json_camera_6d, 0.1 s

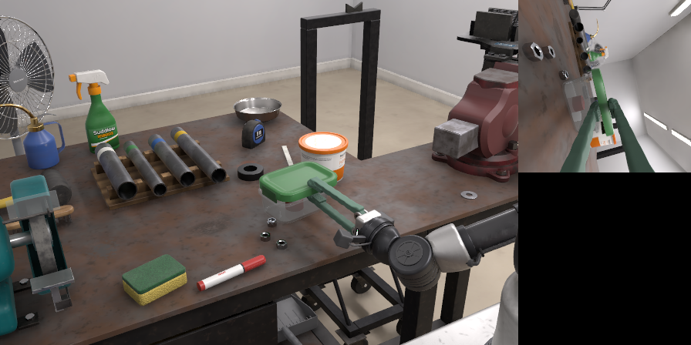R 113 36 1086, -56 -44 70, 2 -85 -52, 14. Camera 593, -4 -90 -44
{"arm": {"position": [0.113, 0.036, 1.086], "rotation": [-0.829, 0.276, -0.486, 0.020, -0.854, -0.520], "gripper": 0.014}}

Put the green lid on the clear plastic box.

{"arm": {"position": [0.114, 0.043, 1.089], "rotation": [-0.831, 0.272, -0.485, 0.026, -0.852, -0.523], "gripper": 0.010}}
